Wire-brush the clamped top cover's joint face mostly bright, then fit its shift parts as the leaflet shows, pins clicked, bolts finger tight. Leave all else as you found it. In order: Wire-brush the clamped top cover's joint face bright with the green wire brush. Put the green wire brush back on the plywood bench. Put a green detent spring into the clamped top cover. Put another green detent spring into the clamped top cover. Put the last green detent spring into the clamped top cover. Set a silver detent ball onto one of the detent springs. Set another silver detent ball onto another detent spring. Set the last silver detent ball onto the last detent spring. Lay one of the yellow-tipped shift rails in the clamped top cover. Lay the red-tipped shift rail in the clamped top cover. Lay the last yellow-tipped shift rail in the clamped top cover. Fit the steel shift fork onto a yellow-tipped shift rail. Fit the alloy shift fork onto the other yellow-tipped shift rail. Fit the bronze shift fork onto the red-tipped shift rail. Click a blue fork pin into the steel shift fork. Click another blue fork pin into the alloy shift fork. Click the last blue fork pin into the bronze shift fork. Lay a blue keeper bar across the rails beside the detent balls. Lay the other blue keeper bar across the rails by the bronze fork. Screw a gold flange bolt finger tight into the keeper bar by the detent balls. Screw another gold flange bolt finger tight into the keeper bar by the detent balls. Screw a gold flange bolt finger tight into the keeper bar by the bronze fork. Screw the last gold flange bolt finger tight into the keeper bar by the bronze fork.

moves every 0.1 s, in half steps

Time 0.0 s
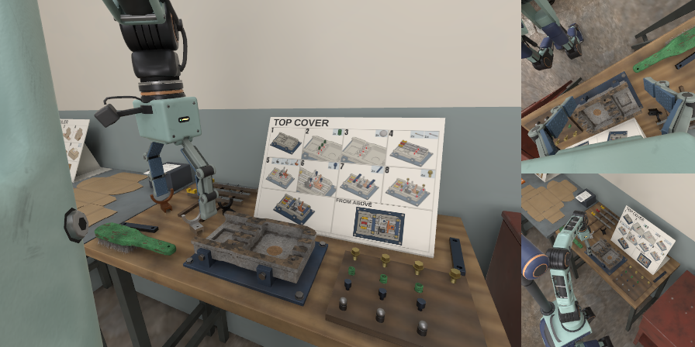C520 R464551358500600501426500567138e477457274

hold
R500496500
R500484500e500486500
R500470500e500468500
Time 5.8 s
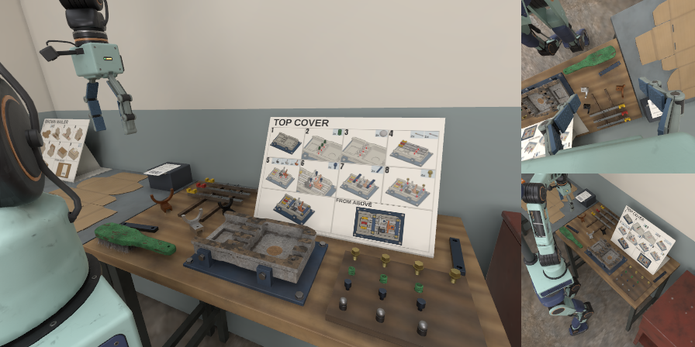C520 R412526409500600501413500550118e427425328

R483564455500412500460
R484570459498402501465
R486574467498400501500
R488576472500398500500
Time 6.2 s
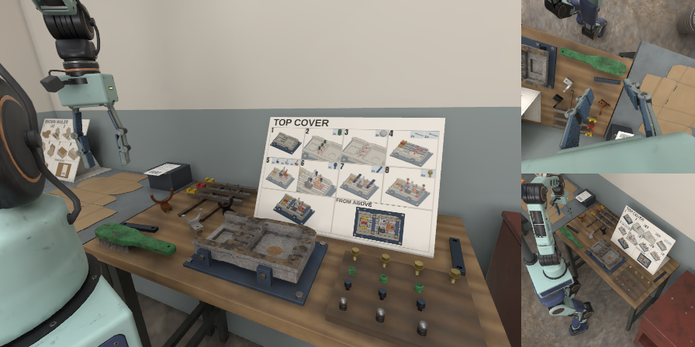C520 R408541401500600500402500481069e427425328

R492578475500398500500
R493584479500400500500
R494582487499412503500
R496574491499432503500
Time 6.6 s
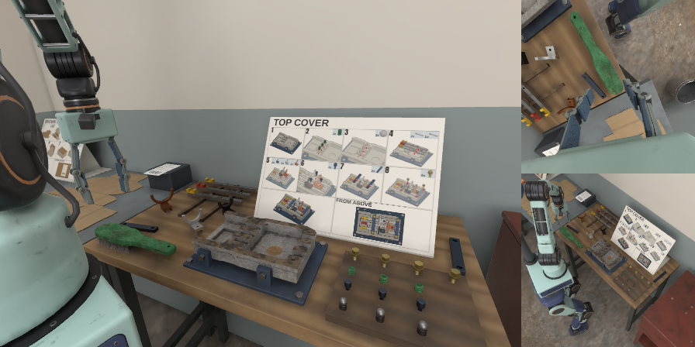C520 R406559396500600500440500420069e427429336

R499562494500462500500
R498552496502486499500
R499540498
R502530499
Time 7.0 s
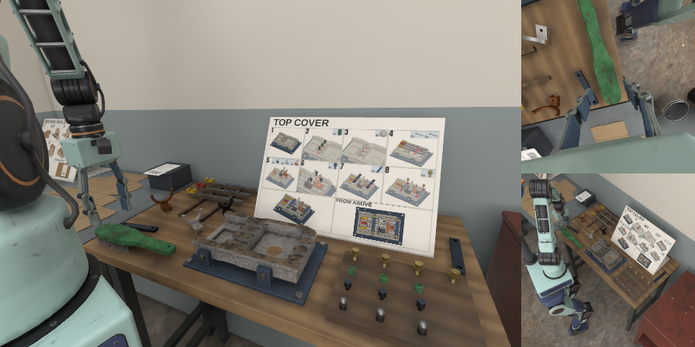C520 R406570396500600500455500411069e425433344

R502516499500500500500
hold
hold
hold
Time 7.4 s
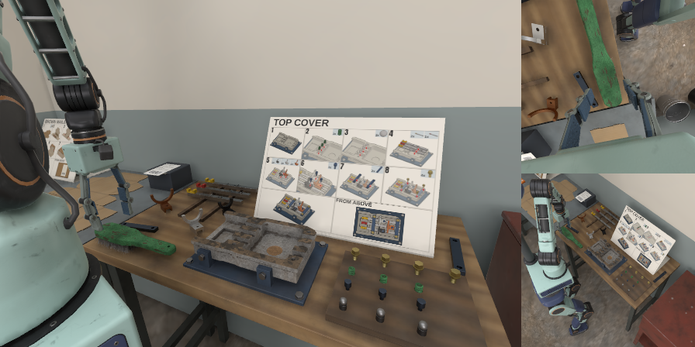C520 R406573395500600500455500411069e424434345

R498510501
R498522501
R500526500
R500526500
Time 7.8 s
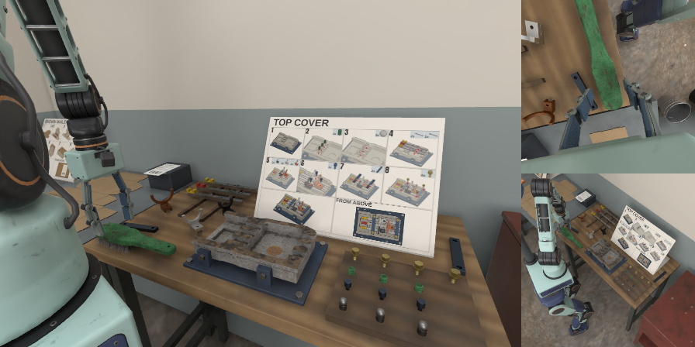C520 R406577395500600500455500411069e424435348

R500526500
R499524503
R500520500
R500516500
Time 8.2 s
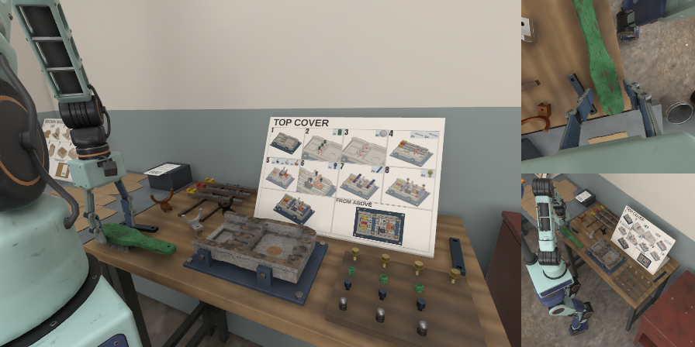C520 R406582396500600500455500411069e422438351

R500510500
hold
hold
R502500499500500500470
hold
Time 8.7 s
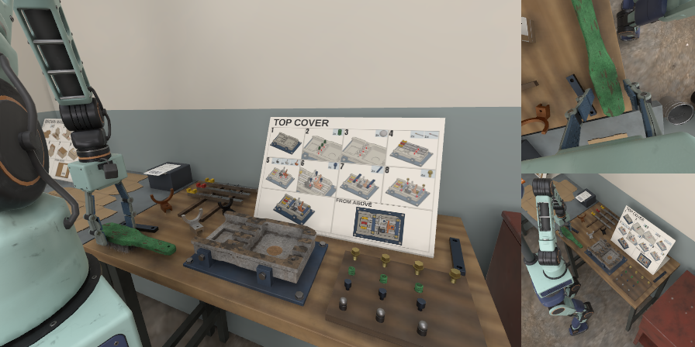C520 R406583396500600500455500411066e422439352

R500500500
hold
hold
hold
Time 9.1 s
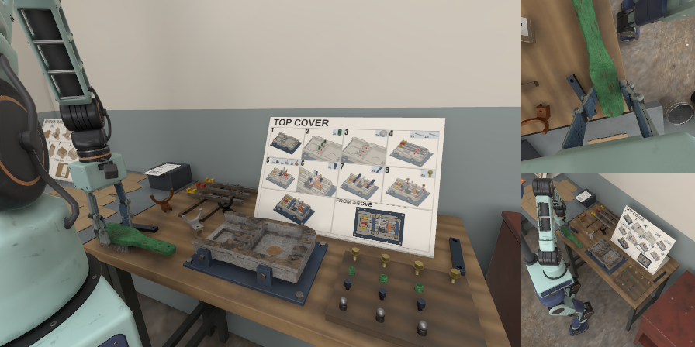C520 R406583396500600500455500411051e422439352

hold
hold
R500486500
R500470500
R502454499
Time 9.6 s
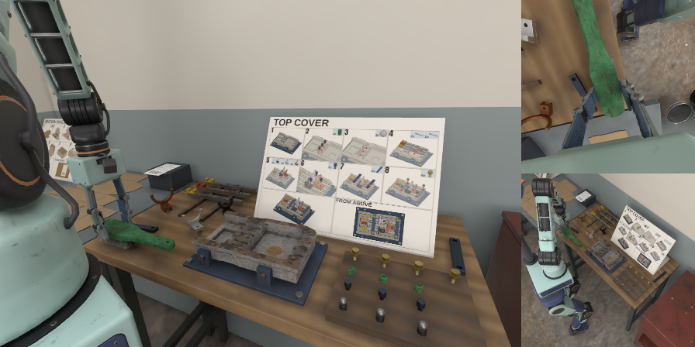C520 R406579396500600500455500411051e423437350

R507444497
R522436490
R541432484
R571440474
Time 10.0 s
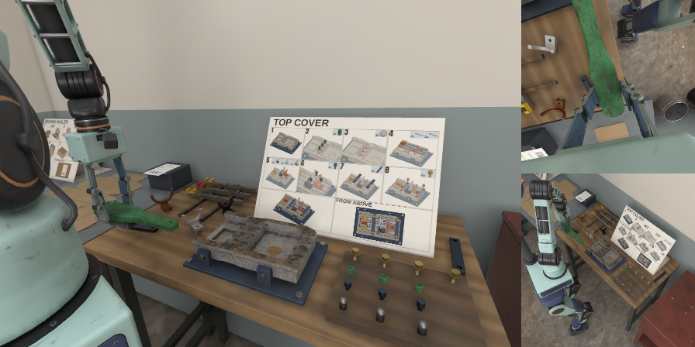C520 R413565393500600501455501411051e429430340

R596452465
R610470461498500501500
R615486459
R615496459
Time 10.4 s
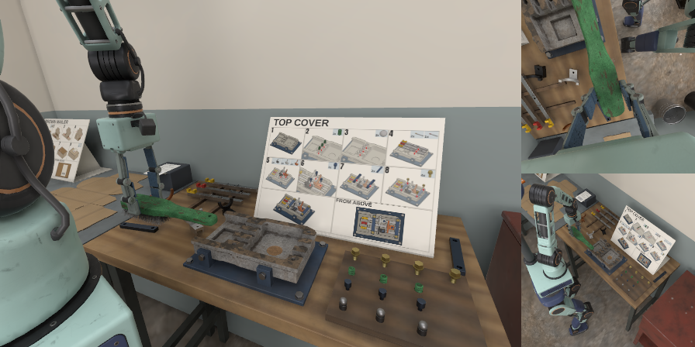C520 R434560386499600500455500411051e438424327

R614498457499500498500
R605500461
R594502466
R576510474
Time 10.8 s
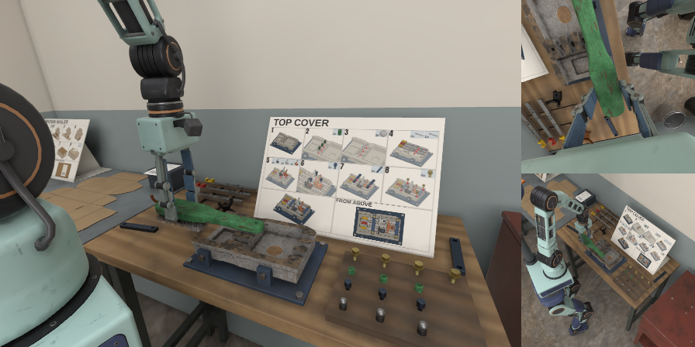C520 R459560376499600500455500411051e444423322

R559518479
R532524488
R512524497
R503514501
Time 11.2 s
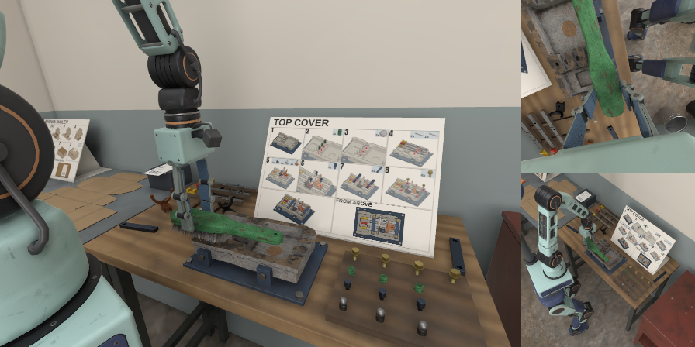C520 R465565374500600500455500411051e447424325

R500504500
hold
hold
R501510502
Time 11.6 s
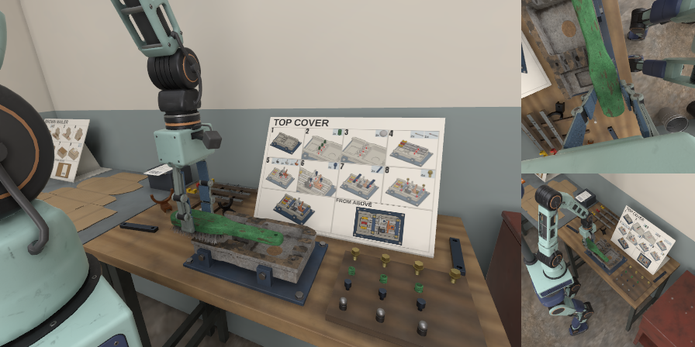C520 R465565374500600500455500411051e447424326

R501518502
R501516502
R500510500
R499508498
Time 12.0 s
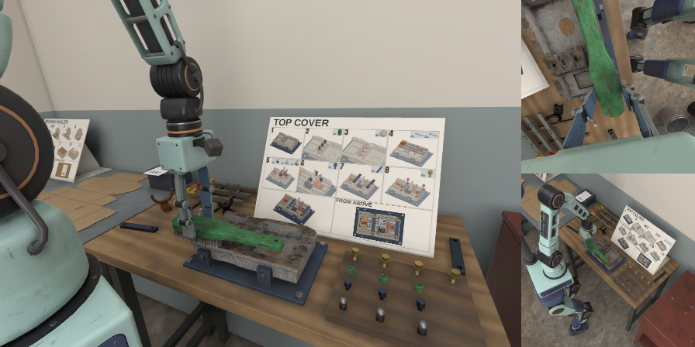C520 R465569374500600500455500411051e448425330

R500506500
hold
hold
R510506493
R527506486
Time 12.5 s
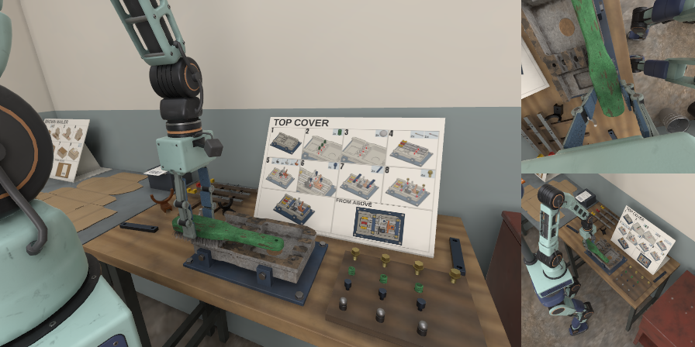C520 R466569374500600500455500411051e448425329

R552506473
R573506462e523502497
R592508451e531504495
R603508447e540506496
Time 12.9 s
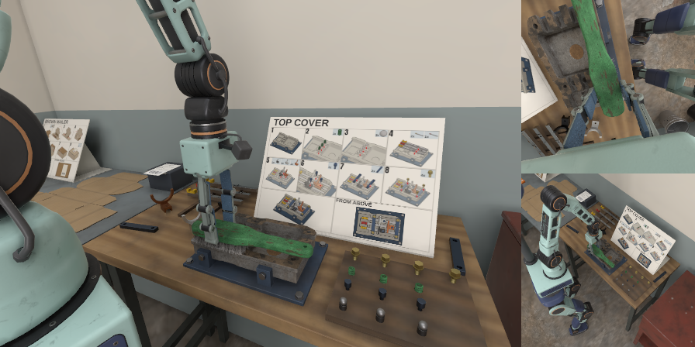C520 R480569367500600501455500411051e453426327

R610508442e545508498
R610508442499502498500e548510499
R598508449
R586508456
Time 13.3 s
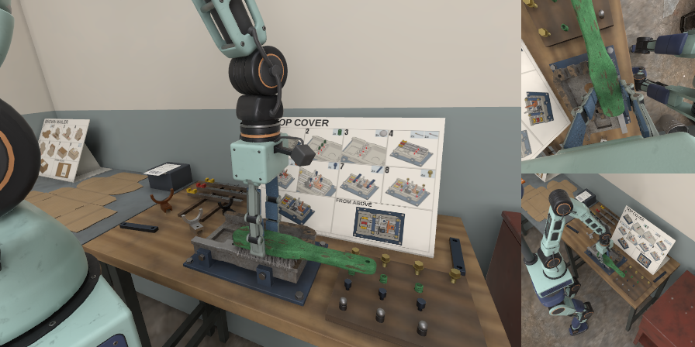C520 R502569356499600501455500411051e463427326

R562508467
R537508480
R507508495
R480508509
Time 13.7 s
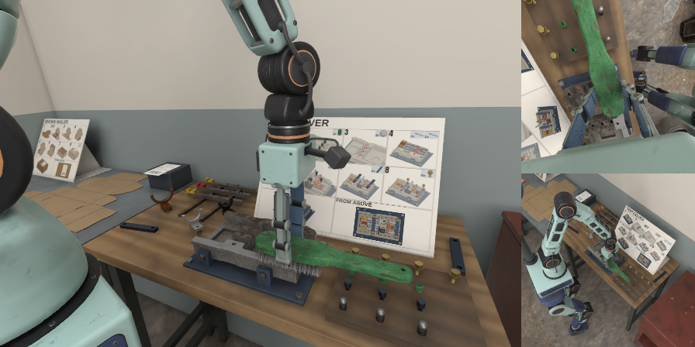C520 R511569351500600500455500411051e467428325

R448508525
R421508539
R401508547
R388508553
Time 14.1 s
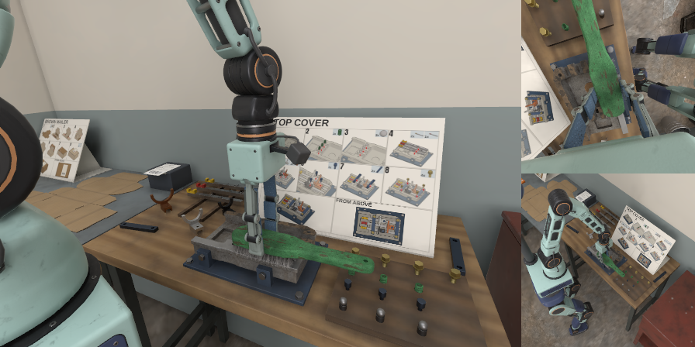C520 R499569357501600500455501411051e459426326

R382506555
R382506555
R397506549
R412506542
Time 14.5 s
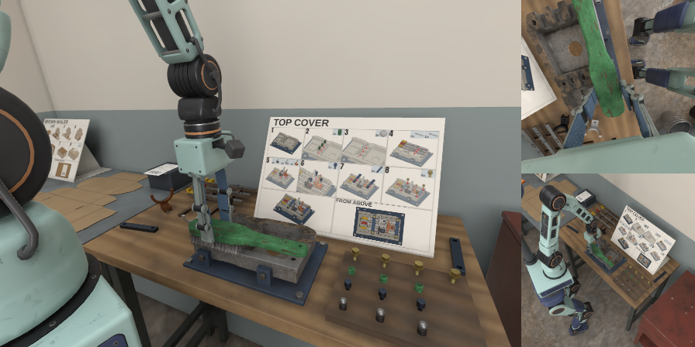C520 R473569370501600500455501411051e450425328

R433506531
R460506517
R492506501
R518506490
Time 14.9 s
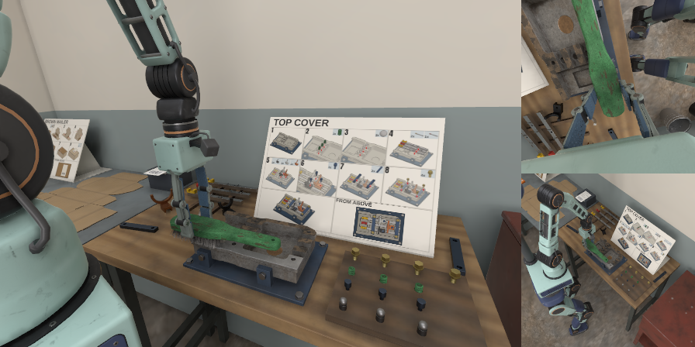C520 R464569375500600500455501411051e447425330

R550506474
R575506461e523502497
R596506450e531504495
R604506444
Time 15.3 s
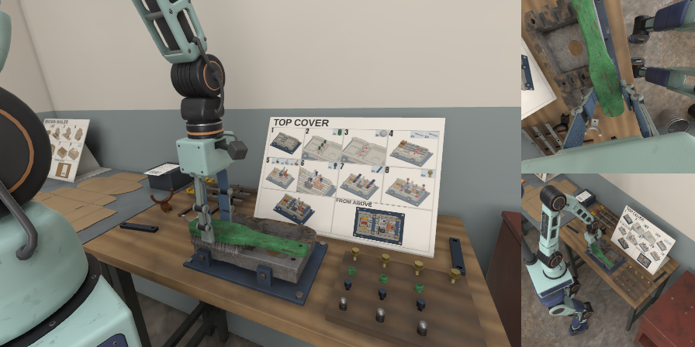C520 R478569368499600501455501411051e452425328

R612506441
R613506443
R602508449
R587508454
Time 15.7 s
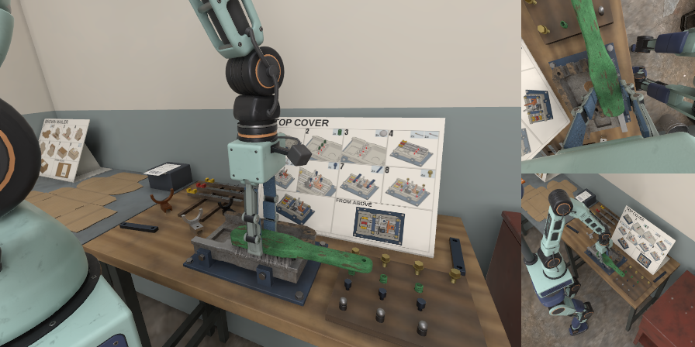C520 R501569356499600501455501411051e462427325

R564508466
R539506479
R524498494
R517492510
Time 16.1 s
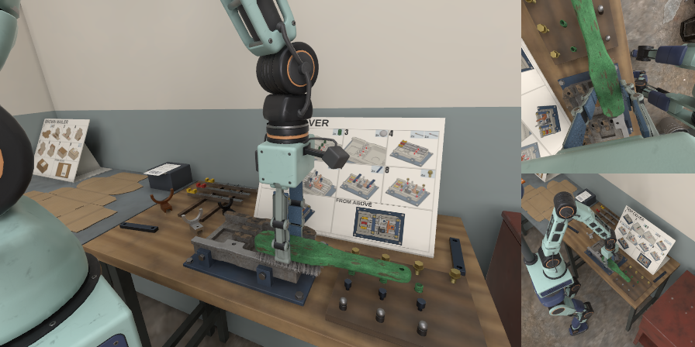C520 R511569352500600501455501411051e467428325

R523490542
R533496566
R527510554
R513518529
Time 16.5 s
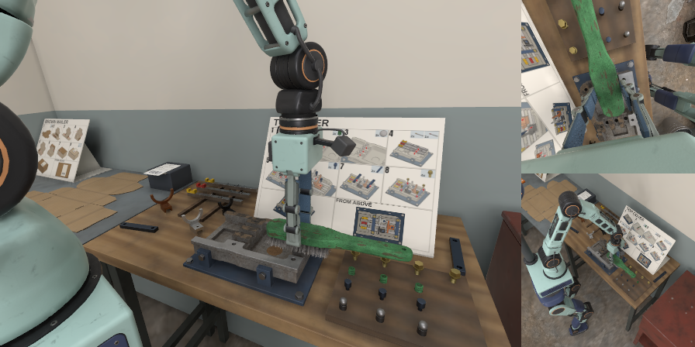C520 R517569362500600499455499411051e470431331

R495510513e500506515
R482508510e490502511
R475508513
R477508508
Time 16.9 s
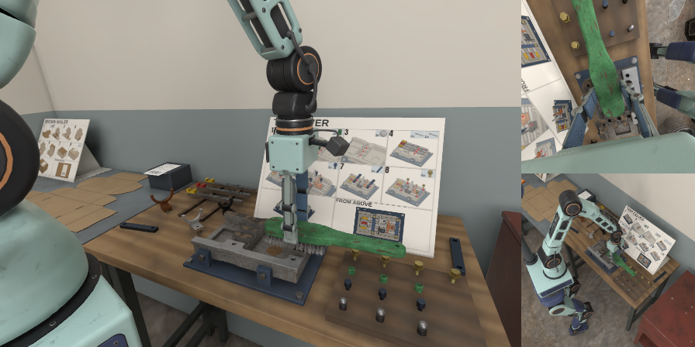C520 R514569365501600500455500411051e468431333

R502508495
R528508484
R544508475
R540508476
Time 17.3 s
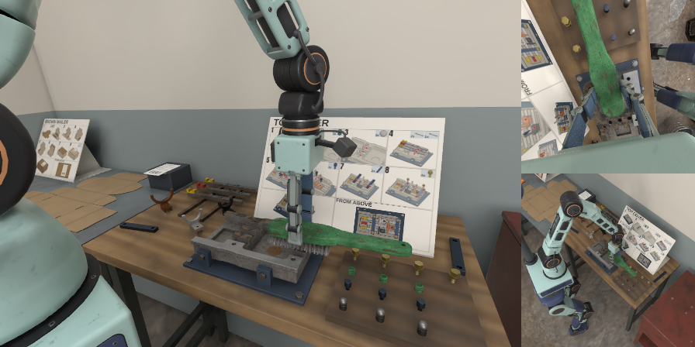C520 R518569363499600501455500411051e471432332

R509508492
R476508510
R452508521
R454508520
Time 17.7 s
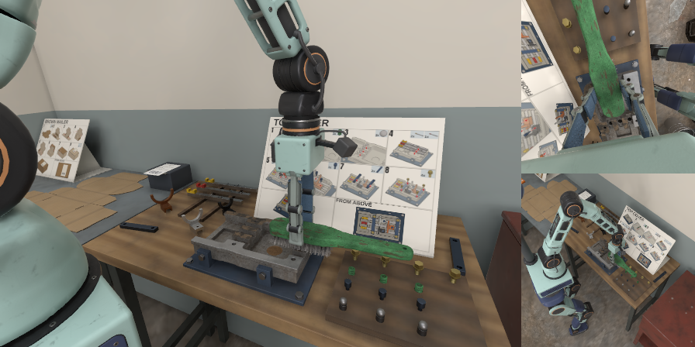C520 R516569364501600500455501411051e470432332

R487508501
R522508486
R544508475
R542508475
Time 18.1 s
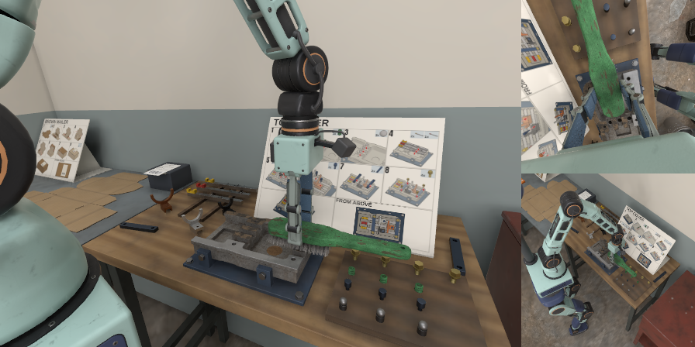C520 R518569363500600501455501411051e471432332

R509508492
R475508508
R454508520
R456508519
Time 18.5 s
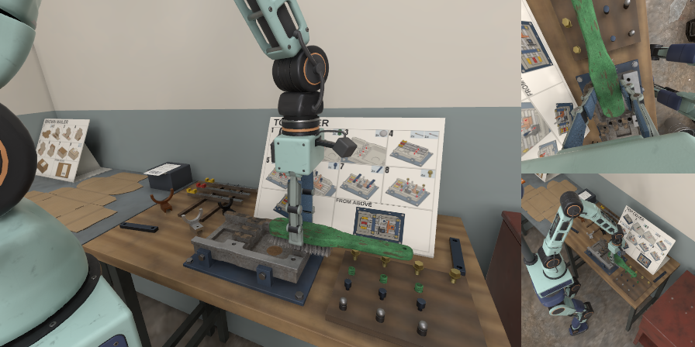C520 R516569364501600500455501411051e470432332

R488508503
R522508486
R544508475
R542508475e521510504
